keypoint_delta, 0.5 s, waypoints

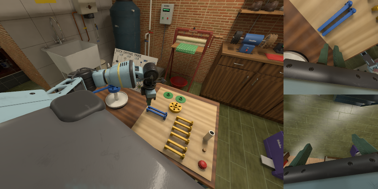R 517 226 -86, 0 100 1, 15 -1 99, 110. L 41 465 421, 0 100 0, 16 0 -99, 15. Base. Head 39 44. Camera 1423, 0 69 72, 100 0 0

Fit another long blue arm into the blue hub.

R500500500 L562545490481501505523500498 E500500
